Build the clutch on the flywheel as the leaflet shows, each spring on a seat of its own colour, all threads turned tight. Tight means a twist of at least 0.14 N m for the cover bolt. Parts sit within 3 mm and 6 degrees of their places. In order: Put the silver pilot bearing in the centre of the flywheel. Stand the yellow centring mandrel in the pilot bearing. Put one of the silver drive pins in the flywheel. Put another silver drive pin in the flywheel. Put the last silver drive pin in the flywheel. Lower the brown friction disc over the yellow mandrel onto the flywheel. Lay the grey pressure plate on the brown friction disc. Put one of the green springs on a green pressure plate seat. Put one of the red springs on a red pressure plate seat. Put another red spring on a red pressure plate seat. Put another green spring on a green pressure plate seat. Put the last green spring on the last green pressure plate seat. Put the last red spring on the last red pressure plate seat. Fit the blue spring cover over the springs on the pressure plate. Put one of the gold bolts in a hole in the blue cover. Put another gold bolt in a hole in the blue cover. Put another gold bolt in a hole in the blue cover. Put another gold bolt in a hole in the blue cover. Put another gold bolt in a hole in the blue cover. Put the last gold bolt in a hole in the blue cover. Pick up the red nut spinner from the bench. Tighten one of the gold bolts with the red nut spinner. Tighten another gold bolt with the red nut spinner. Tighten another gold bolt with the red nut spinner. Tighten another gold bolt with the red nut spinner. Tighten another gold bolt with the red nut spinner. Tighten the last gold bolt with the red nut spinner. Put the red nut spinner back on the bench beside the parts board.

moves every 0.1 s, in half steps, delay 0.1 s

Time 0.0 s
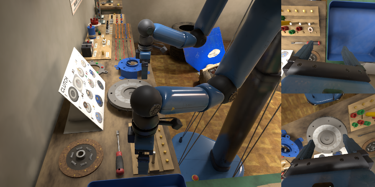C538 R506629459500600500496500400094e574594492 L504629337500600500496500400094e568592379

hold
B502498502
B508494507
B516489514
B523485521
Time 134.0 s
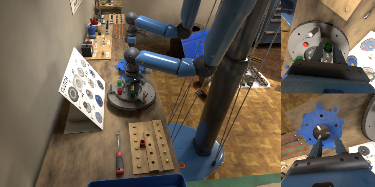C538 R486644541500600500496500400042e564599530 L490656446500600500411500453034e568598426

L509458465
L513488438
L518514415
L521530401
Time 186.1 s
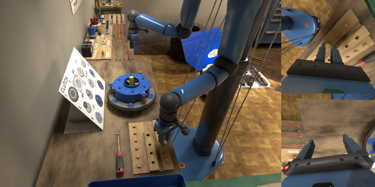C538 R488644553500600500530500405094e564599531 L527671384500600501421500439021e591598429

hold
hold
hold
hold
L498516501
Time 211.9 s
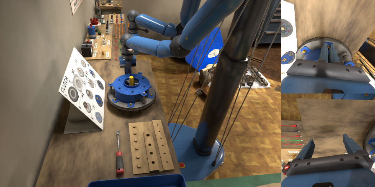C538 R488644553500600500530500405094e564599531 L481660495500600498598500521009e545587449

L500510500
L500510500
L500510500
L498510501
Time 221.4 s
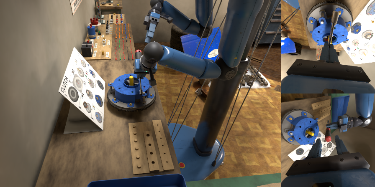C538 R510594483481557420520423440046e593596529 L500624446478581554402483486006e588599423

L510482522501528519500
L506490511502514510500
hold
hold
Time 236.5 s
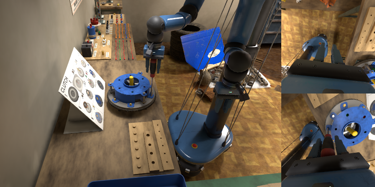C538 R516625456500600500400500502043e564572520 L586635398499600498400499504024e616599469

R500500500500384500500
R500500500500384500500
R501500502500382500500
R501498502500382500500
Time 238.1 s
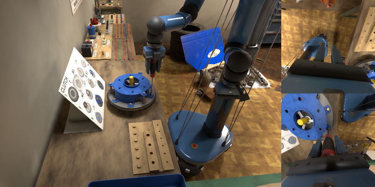C538 R516625456500600500592500538043e564571520 L586635398499600498400499504024e616599469

R500500500500382500500
R500500500500382500500
R500498500500384500500
R500498500500384500500
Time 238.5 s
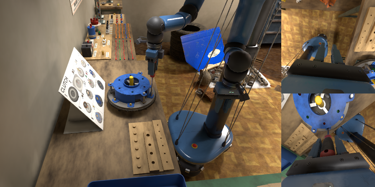C538 R516625456500600500528500596043e564571520 L586635398499600498400499504024e616599469

R500498500500382500500
R502500499500390500460
R502500499498432501460
R501500502498478501460
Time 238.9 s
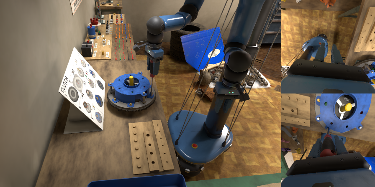C538 R516625456500600500445500583043e564571520 L586635398499600498400499504024e616599469

R499500503500498500462
hold
hold
hold
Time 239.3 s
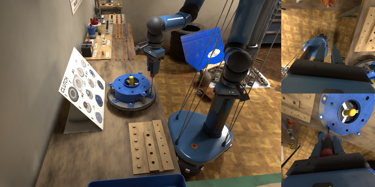C538 R516625456500600499437501577033e564571520 L586635398499600498400499504024e616599469

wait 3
R501500502503548501500
R501500502503598501500
R501500502503616501500
R501500502502618499500
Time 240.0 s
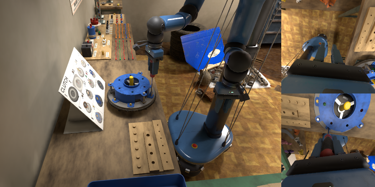C538 R516625456500600499468500595033e564572520 L586635397499600498400499504024e616599469

R501500502502616499500
R501500502502616499500
R501500502502618499500
R501500502500618500500
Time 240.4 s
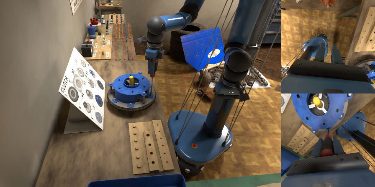C538 R516625456500600500554501584033e564572520 L586635398499600498400499504024e616599469

R501500502500616500500
R501500502500616500500
R500500500500618500500
R500500500500618500500
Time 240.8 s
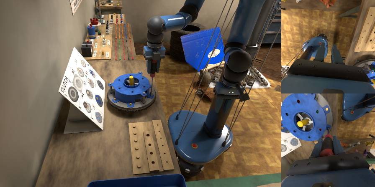C538 R516625456499600500599501511033e564572520 L586635398499600498400499504024e616599469

R500500500500616500500
R500500500500616500500
R500500500500618500500
R500500500500618500500
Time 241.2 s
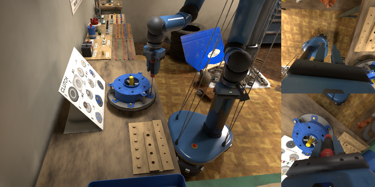C538 R516625456499600500578501438033e564571520 L586635398499600498400499504024e616599469

R500500500498616501500
R501500502498616501500
R500500500500616500500
R500500500500618500500
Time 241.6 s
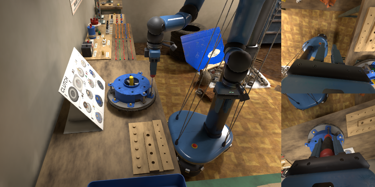C538 R516625456500600500490500401033e564572520 L586635398499600498400499504024e616599469

R500500500501618502500
R500500500501618502500
R498500501501616502500
R499500503501616502500
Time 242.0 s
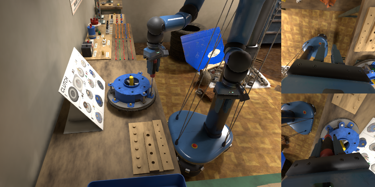C538 R516625456500600500416500446033e564571520 L586635398499600498400499504024e616599469

R499500503501618502500
R499500503501610502510
R501500502501568502500
hold
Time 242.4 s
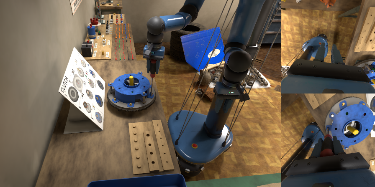C538 R516625456500600500404500529033e564572520 L586635397499600498400499504024e616599469

hold
hold
hold
R500498500500492500500
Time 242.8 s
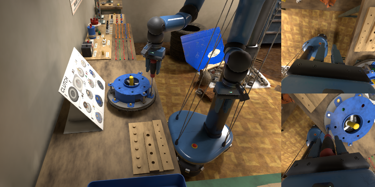C538 R516625456500600500408500538043e564572520 L586635398499600498400499504024e616599469

R500500500500452500500
R500500500502408499500
R500500500502386499500
R500498500500382500500
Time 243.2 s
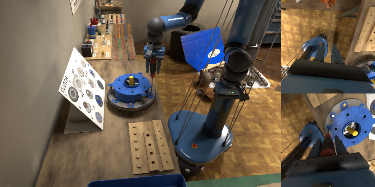C538 R516625456500600500400500503043e564572520 L586635398499600498400499504024e616599469

R500500500500384500500
R500500500500384500500
R500500500500382500500
R501500502502382499500
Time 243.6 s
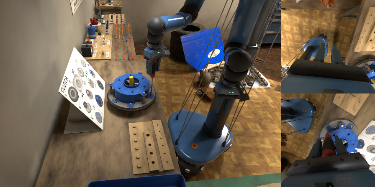C538 R516625456499600500435500424043e564572520 L586635398499600498400499504024e616599469

R501500502502384499500
R500498500500384500500
R500498500500382500500
R500500500502384499500
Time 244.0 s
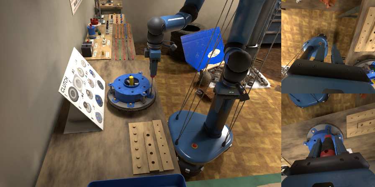C538 R516625456499600500518500402043e564572520 L586635398499600498400499504024e616599469

R500500500502384499500
R500500500500382500500
R500500500500382500500
R500500500502384499500
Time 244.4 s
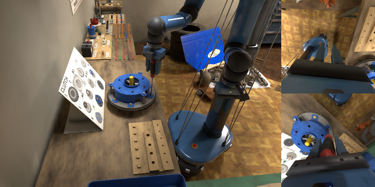C538 R516625456499600500588501453043e564572520 L586635398499600498400499504024e616599469

R500498500502384499500
R501498502500384500500
R500498500500384500500
R500500500500382500500
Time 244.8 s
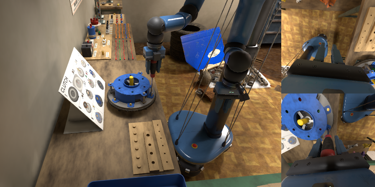C538 R516625456500600500596500528043e564572520 L586635398499600498400499504024e616599469

R500500500500382500500
R501500502502384499500
R500500500502384499500
R502500499500384500500
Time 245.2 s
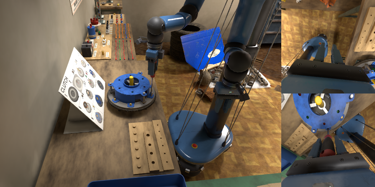C538 R516625456500600500528500596043e564571520 L586635398499600498400499504024e616599469

R502498499500382500500
R500498500500390500460
R500500500500432500460
R501500502500478500460
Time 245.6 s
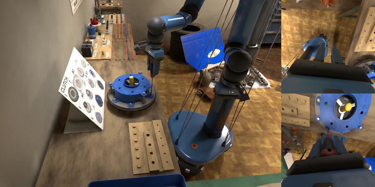C538 R516625456499600500445499583043e564571520 L586635398499600498400499504024e616599469

hold
R500500500500500500466
hold
hold
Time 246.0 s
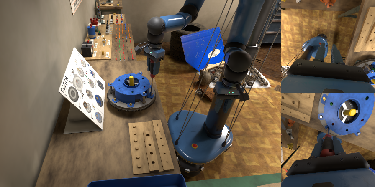C538 R516625456499600500436500577033e564572520 L586635398499600498400499504024e616599469

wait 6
R498500501
hold
hold
hold
R500500500500550500500
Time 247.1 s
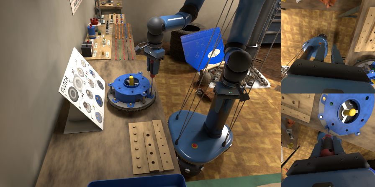C538 R516625456500600500437500577033e564571520 L586635398499600498400499504024e616599469

R500500500500600500500
R500500500500614500500
R500500500500616500500
R500500500501618502500
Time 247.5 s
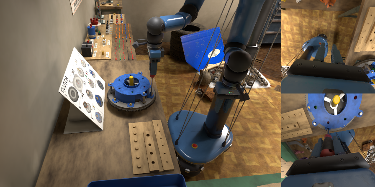C538 R516625456500600500490500600033e564571520 L586635398499600498400499504024e616599469

R500500500501618502500
R500500500501616502500
R498500501500616500500
R498500501500616500500
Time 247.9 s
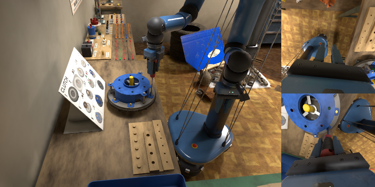C538 R516625456500600500579500562033e564571520 L586635398499600498400499504024e616599469

R498500501501618502500
R500500500501618502500
R500500500501616502500
R501500502501616502500
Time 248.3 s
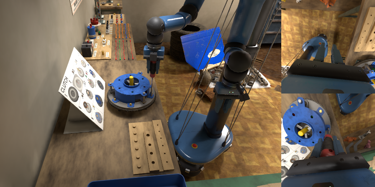C538 R516625456500600500597500477033e564571520 L586635398499600498400499504024e616599469

R499500503501618502500
R499500503500618500500
R499500503500616500500
R500500500501616502500
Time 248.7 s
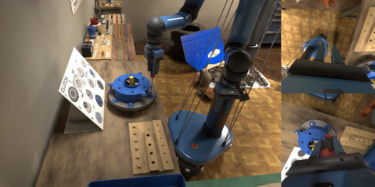C538 R516625456500600499543499410033e564571520 L586635398499600498400499504024e616599469

R500500500503618501500
R500500500500618500500
R501500502500616500500
R501500502500616500500
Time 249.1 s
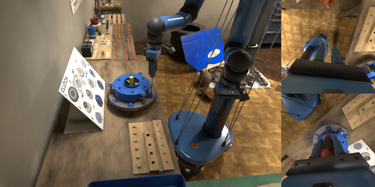C538 R516625456500600500457500410033e564571520 L586635398499600498400499504024e616599469

R501500502500616500500
R500500500500618500500
R500500500500618500500
R500500500500616500500
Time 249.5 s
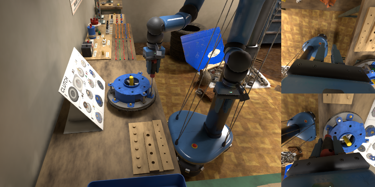C538 R516625456500600500403500477033e564572520 L586635398499600498400499504024e616599469

R500500500500608500510
R500500500500568500500
R500500500500524500500
hold
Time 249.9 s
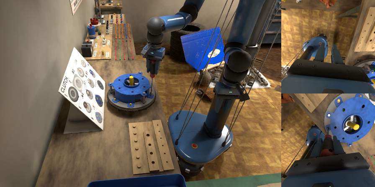C538 R516626456500600500408500539033e564571520 L586635398499600498400499504024e616599469

hold
hold
R500500500500492500500
R500500500500450500500
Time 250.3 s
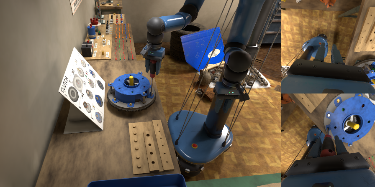C538 R516626456500600500408500538043e564571520 L586635398499600498400499504024e616599469

R500500500500406500500
R500498500500388500500
R500498500500384500500
R500500500500382500500
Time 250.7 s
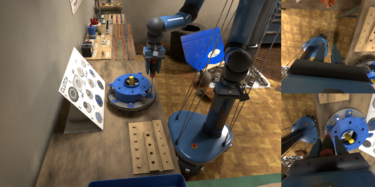C538 R516626456500600500404500470043e564571520 L586635398499600498400499504024e616599469

R502500499500384500500
R503500501500384500500
R501500502500382500500
R500500500502382499500
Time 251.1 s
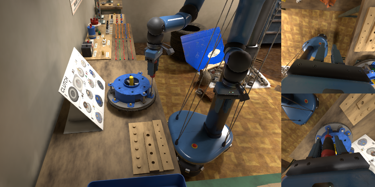C538 R516626456500600500463500407043e564572520 L586635398499600498400499504024e616599469

R500498500502384499500
R500498500500384500500
R500500500500384500500
R500500500500382500500
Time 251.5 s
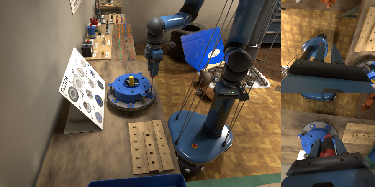C538 R516626456500600500549500413043e564571520 L586635398499600498400499504024e616599469

R500498500500382500500
R501500502500384500500
R501500502500384500500
R500500500500382500500
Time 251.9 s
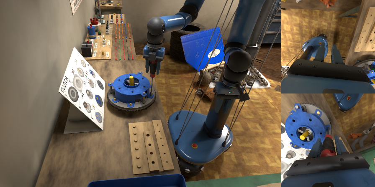C538 R516626456500600500599500483043e564572520 L586635398499600498400499504024e616599469

R500500500502382499500
R500500500502384499500
R500498500500384500500
R500498500500384500500
